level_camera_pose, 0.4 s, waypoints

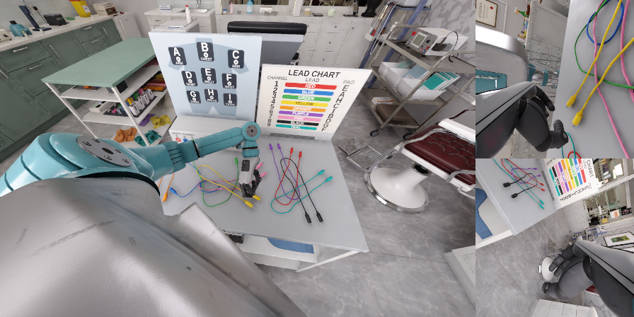R 503 423 -35, 42 91 -6, 14 0 99, 24, tips 15 27 124, 21 66 125, 4 66 125. L 70 540 295, 47 85 -24, 48 -1 88, 12, tips 18 -28 106, 17 -67 108, 6 -43 74. Base. Head 43 50. Camera 601, 0 77 64, 100 0 0
R626606241542591494514500599024t500500500i500500500m500500500 L517635324547585476548499588012t500500500i500500500m500500500 B500500500 E500500

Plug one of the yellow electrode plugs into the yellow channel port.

Rm500501500 L521648325547585475548500588014m500500499
